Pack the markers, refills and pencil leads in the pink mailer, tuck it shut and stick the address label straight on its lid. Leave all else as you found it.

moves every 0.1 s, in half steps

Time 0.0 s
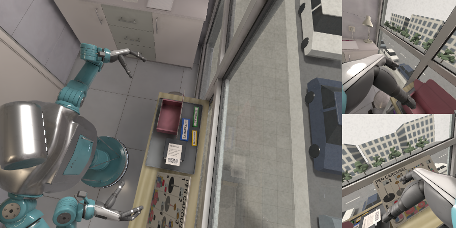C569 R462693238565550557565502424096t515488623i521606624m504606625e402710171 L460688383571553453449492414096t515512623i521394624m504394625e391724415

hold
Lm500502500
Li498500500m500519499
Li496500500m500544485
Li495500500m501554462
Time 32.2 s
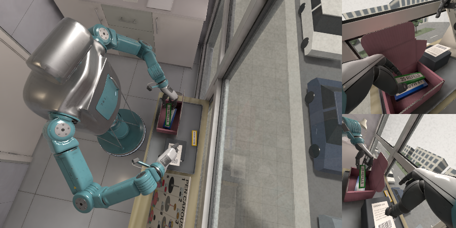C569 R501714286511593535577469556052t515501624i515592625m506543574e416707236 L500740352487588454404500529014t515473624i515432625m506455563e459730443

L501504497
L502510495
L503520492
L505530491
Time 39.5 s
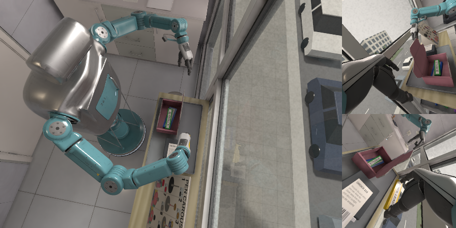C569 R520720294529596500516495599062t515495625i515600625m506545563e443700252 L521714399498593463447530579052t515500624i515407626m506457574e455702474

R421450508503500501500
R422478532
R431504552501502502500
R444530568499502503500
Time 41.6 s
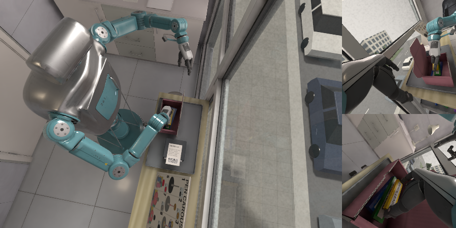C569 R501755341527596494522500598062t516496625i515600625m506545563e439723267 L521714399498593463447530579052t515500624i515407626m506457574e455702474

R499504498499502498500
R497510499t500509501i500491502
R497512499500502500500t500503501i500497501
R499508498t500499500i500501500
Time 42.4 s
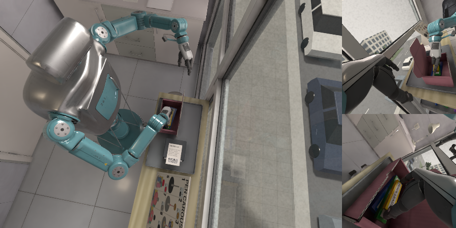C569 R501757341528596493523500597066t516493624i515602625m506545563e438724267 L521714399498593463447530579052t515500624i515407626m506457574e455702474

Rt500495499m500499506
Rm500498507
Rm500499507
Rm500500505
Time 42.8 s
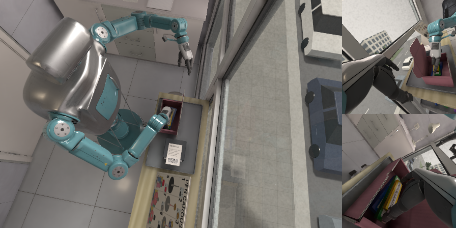C569 R501757341528596493524500597071t516488623i515606624m506543571e438724267 L521714399498593463447530579052t515500624i515407626m506457574e455702474

hold
Rm500501502
hold
Rm500500501
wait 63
R500482500 L493506490499498503500t500497500i500503500
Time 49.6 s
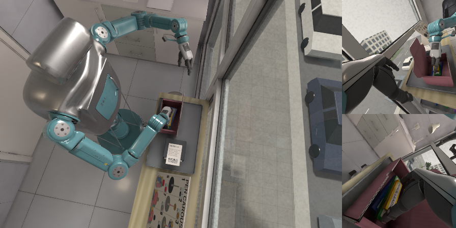C569 R501757341528596493523500597072t516488623i515606624m506543574e438724267 L521714399498593463447530579052t515500624i515407626m506457574e455702474

R499464498504502500500t500507502i500492502 L483514481499496503500t500491500i500508500
R496448491512504502500t500509502i500490502 L475520474498494505500t500488500i500511500
R495438485520506500500i500491501 L469524468499492507500t500488500i500511500
R493432479527506501500t499505500i500495500 L459534455498490510500t500489500i500511500
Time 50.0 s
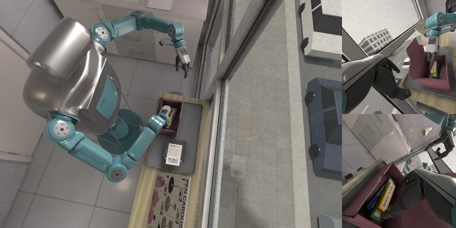C569 R500747340528596500526492596059t516496625i515596626m506543574e438722264 L516718394496593462443529577036t515488624i515418626m506457574e454704475

R492430473532506503500i500497500 L447542443496488511500t500490500i500512500
R493430468535506505500t500502499 L441548434495484513500t500491500i500512500
R496432465535506505500t500499500i500498500 L441552430495484513500t500491500
R498436461535506506500t500504501i500494501m500500499 L444552426494482516500t500491500i500506500
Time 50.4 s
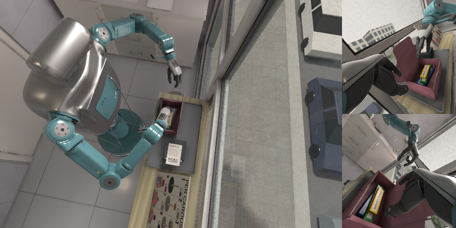C569 R498732334526594523531470590055t515498624i515593626m506543574e432720256 L504728381492591459432525569017t515477625i515432626m506457574e451709474

R502438460536506508500t500502500i500499500m500500499 L446552425494482516500t500499499i500505499
R508442457534504509500t500507500i500496500m500500499 L449552428494482516500t501495499i501510498m500500498
R514448457534502509500t500510500i500493500m500500497 L456548434495482513500t501500500i500501500m500500501
R519454459534502509500t500499500i500503500m500500501 L462544442495482513500t500496500i500502500m499500500
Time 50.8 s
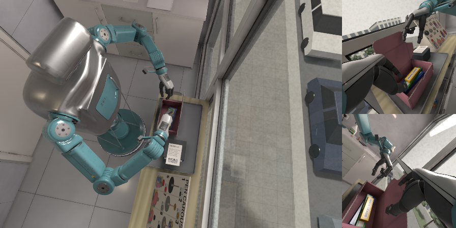C569 R499720327522588543535452580048t515503625i515589626m506544573e428720252 L494737367488588454423520560009t515472624i516440625m507457573e450721465

R524462461534500509500 L468540453494484511500t500500501i500497501m500500501
R528470464530500509500 L479536466496488511500t500499500i500501500
R529480468528500510500 L487530480497492508500i500498500
R532486473526498509500 L494518492t500499500
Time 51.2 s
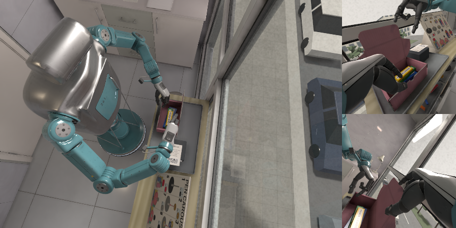C569 R505712319515575564540436565051t515501625i515592626m506543574e428721253 L488746357485585450415515551008t515471624i516438625m507457574e447730458

R532494479524498509500 L499508498500498500500
R529500487521498508500 L500502500
R524508496518498507500 L500500500
R518516505513498505500
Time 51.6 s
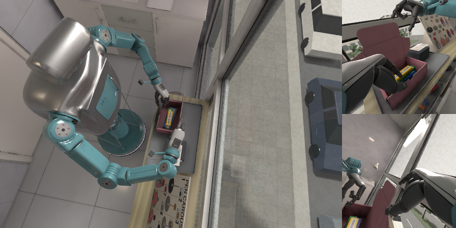C569 R511711316510564576543428555052t515501625i515592626m506543574e432722258 L488747357486585450415515550008t515470624i516437625m507457574e446730458

R511522515
R505516511
R501506506500502500500
R500500500
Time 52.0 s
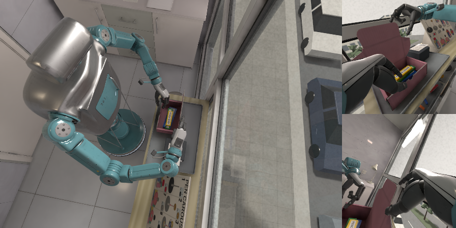C569 R512714318509562578544427553052t515501625i515592626m506543574e433724261 L488747357486585450415515550008t515470624i516437625m507457574e446730458

R499500498500500500500
hold
hold
R502502504 L500504500
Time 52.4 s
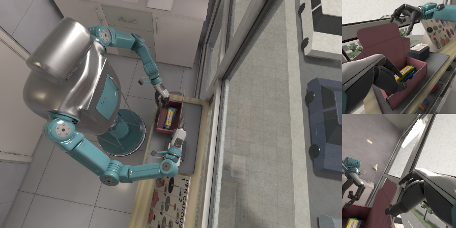C569 R512714318509562578544427553052t515501625i515592626m506543574e433724260 L488747357486585450415515550008t515470624i516437625m507457574e446730458

R502506506 L500508500
R502512510 L500516500
R502518514 L500522500
R504520518 L499524498
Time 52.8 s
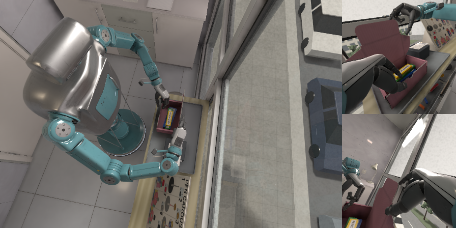C569 R513716320509562578544427553052t515501625i515592626m506543574e433725262 L488750357486585450415515550008t515470624i516437625m507457574e445731458

R504518518 L500522500
R503514512 L500518500
R502510506 L500512500t500497500i500502500
R502504504 L499506498t500495500i500504500
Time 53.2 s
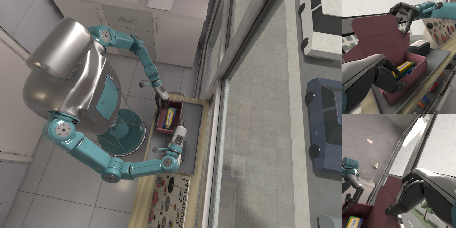C569 R513720323509562578544427553052t515501625i515592626m506543574e433726264 L488754357486585450415515550007t516469624i516437625m507457574e443732458

L500504500t500495500
Lt499495500i500504500
L500502500t499495500i500504500
Lt500495500i501504500
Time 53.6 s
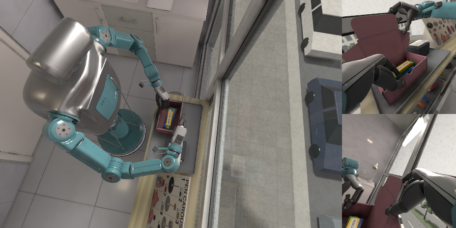C569 R513720323509562578544427553052t515501625i515592626m506543574e433726264 L488755357486585450415515550000t515463625i516442625m507457574e443732458

Lt500495500i500505500
Lt500495500i500505500
R500500500497496499500 Lt500496498i500504498
R501498502493490499500 Lt501491496i502508496m500500497
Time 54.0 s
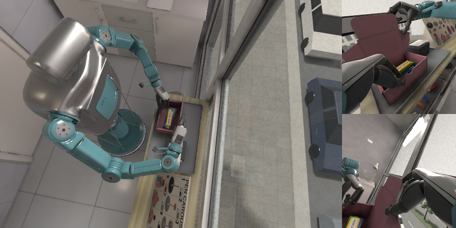C569 R513720323508563578543428554052t515501625i515592626m506543574e434726264 L488755357486585450415515550000t515460625i516444626m507457574e443732458

R502496506489484494500 Lt501487494i502512494
R501494506484480489500 Lt501488495m500500497
R496496506482480484500t500501500i500499500m500500499 Lt500489496i502511496m500500497
R492498506484482479500t500500499m499500500 Lm500500497
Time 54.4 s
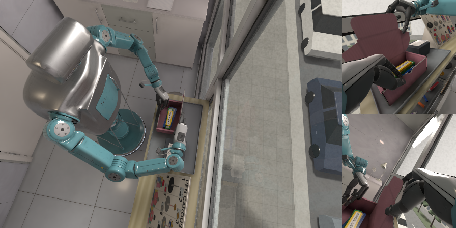C569 R513719324503569572532431564052t515501625i515592626m506543574e440720265 L488755357486585450415515550000t516459624i516445625m507457571e443732458

R489500505487488471500t500501500m500500499e499494492 Lm500500497
R486502504489494465500t499501500i500498500m500500498
R484504503490496463500t498502500m500500497 Lm500500497
R484504503492498462500
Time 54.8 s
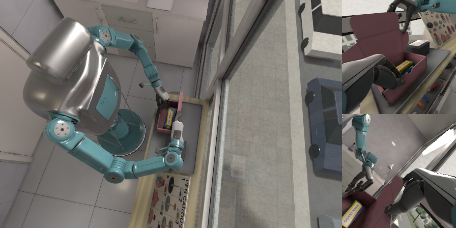C569 R511719325517573566510432573050t518503625i514592625m506544572e438721263 L488755357486585450415515550000t516459624i516445625m507456567e443732458

R486506502490500463500i501498500 Lm500500497
R487508501490500463500
R487510501488498462500t496501500i501497500m500500499
R488512503486496463500 Li502512495m500499498
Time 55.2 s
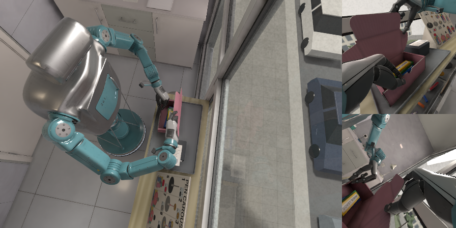C569 R508721325536571561492437578047t520505625i514592625m506544571e432725262 L488755357486585450415515550000t516459624i516445625m507456564e443732458

R491514504483496466500t495501500i501496501
R491516504477496468500
R491520504476496471500
R493524503479498476500
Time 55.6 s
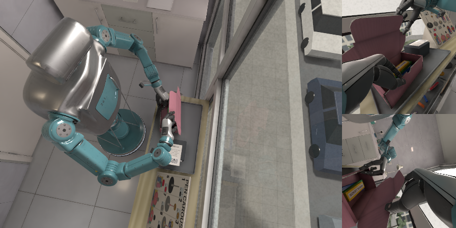C569 R507723326551568552478452585044t520508625i514590625m506544570e429727260 L488755357486585450415515550000t517459624i516445625m507455563e443732458

R495532504487508484500
R497540503493516490500 Lt497489496i502512496
R502536504498518494500
R503524503499514498500
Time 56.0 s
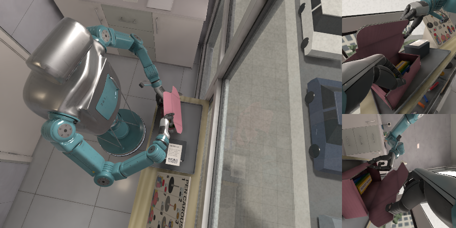C569 R507730326561567542482459590044t518507625i514589626m506544570e423731259 L488755357486585450414515550000t517460624i516445625m507455563e443732458

R503514501502508499500
R501506502
hold
hold
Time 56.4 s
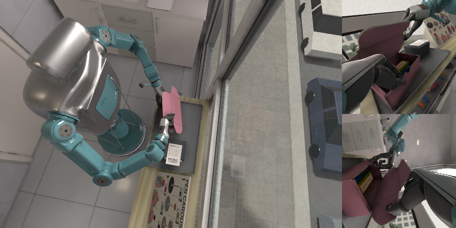C569 R507731326563567541485459590044t517506625i515588626m506544570e421732260 L488755357486585450414515550000t517460624i516445625m507455563e443732458

R498498496501498502500 L500496500t498494498i501506498
R495492489503498501500 L500494500t500499500i500499500
R493480479505496502500 L500494500t500501500
R489474470507494501500 L501496502t500502500i500499500
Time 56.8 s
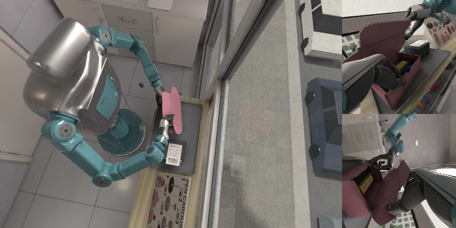C569 R506729324561567543485457589044t517506625i515588626m506544570e421731258 L488754357486585450415515550000t517461625i516443625m507455563e443732458

R492470462507492501500 L501496502t500502500i500499500
R497470462507490501500 L500492500t500503500i500497500
R503472462506488499500i500499500 L501482502501504497500t499506500i499495500m500501504
R507480462506488498500 L502474504501510493500t499503500i500498500m500501505
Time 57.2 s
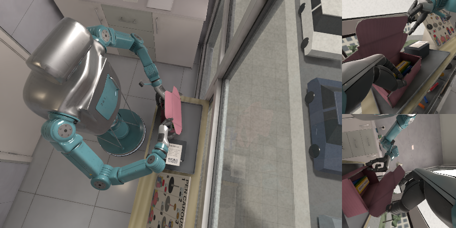C569 R505723316557565550479452585044t516507625i515588626m506544570e422728256 L488752357486585450415516551002t517465625i516440625m507456564e444731458

R509496466503486497500 L505476507502516490500t498507500i499494500
R511512469499484494500 L508480509503520488500t499511500i500490500m499500506
R511526471496482491500 L510484513503522486500t499515500i499485500
R509534476495482489500 L508486514502522484500t500513500i500488500m500500505
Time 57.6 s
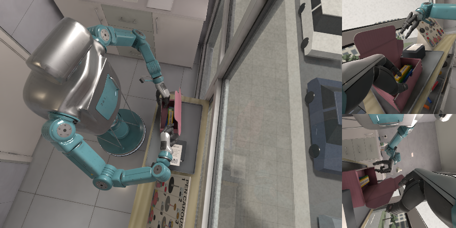C569 R506724310554563556469452582044t515507625i515587626m506544570e426726256 L489748359487587453423521560014t515474625i515432625m506457570e448726462

R506530484496486491500t500503500i501498500m500500504 L509488516501524482500
R504518489497490493500t500508500i501492500 L511488515501526482500i500497500m500500502
R502508495t500499500i500501500 L512488517500526480500
Rt500501500i500500499m500500499 L512486519499526478500
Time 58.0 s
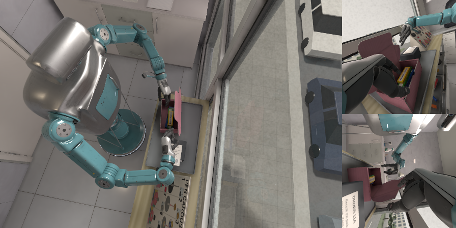C569 R508729307552560560458457580037t515511625i515583626m506543574e428725257 L492745362491589456441531574029t515484625i515422625m506457574e451719466

Rt500501499i500497499m500500501 L515486520499528477500
Ri500497500m500500501 L518484521500528476500
Rt500503500i500495500 L518486521500528474500
Rt500501500i500499500 L517486523498530475500
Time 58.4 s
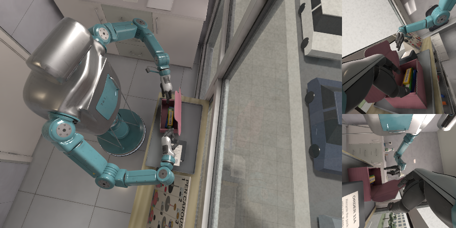C569 R508729307552561560459457580035t515512624i515581626m506543575e428725257 L496741367499590457463540584030t515484625i515422625m506457574e452713470

Rt500502500i500497500m500500498 L519484522497530473500
Rm501500500 L519484522497528473500
Ri500498500 L518486521495528474500
Rt500502500i500497500m500500499 L520486520494528472500
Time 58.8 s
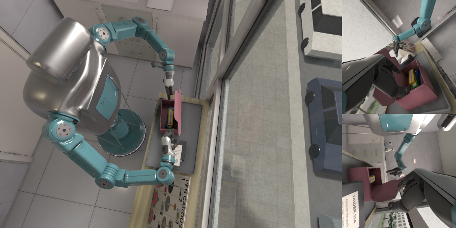C569 R508729307552561560459457580032t515514624i515578625m507543574e428725257 L500738372507588454490547588030t515484625i515422625m506457574e452712471

Rt500501500i500499500m499500500 L521486519494526470500
Rt500503500i500498500m500500499 L521486519494526470500
Rt500501500i500501500m500500501 L519486518494526470500
L521486517492524471500
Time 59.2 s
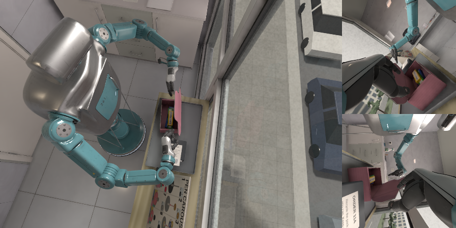C569 R508729307552561560459457580029t515516624i515576625m506543574e428725257 L505735375516583447517550585030t515484625i515422625m506457574e453714469

L522488516492524471500
L522488515492524471500
L522488515489522470500
L521490513487522471500
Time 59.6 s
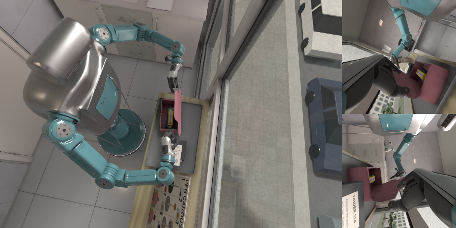C569 R508729307552561560459457580030t515516624i515577625m506543574e428725257 L509732378523575438542550576030t515484625i515422625m506457574e454716465

L522492510488520472500
L524492505491518474500
L526494500492516477500
L526496495492512482500
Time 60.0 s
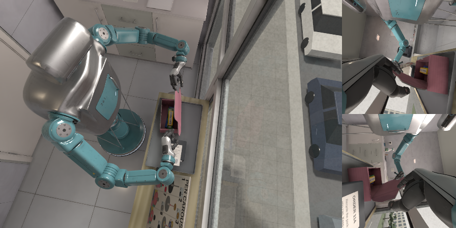C569 R508729307552561560459457580030t515516624i515577625m506543574e428725257 L515730379528564429561545565030t515484625i515422625m506457574e458718460

L528498488495508489500
L528498484497504493500
L517500488
L507500495500500500500
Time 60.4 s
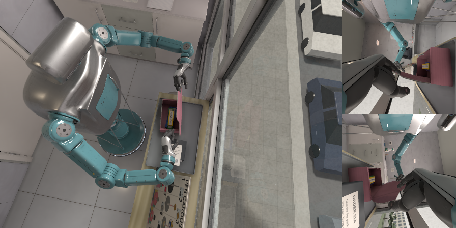C569 R508729307552561560459457580030t515516624i515577625m506543574e428725257 L520729377529560426567543561030t515484625i515422625m506457574e462719455

L500500500
L500500500
R500502500 L499500503t500502500i500498500
R497504508496504502500 L494496511499498503500t500508500i500493500
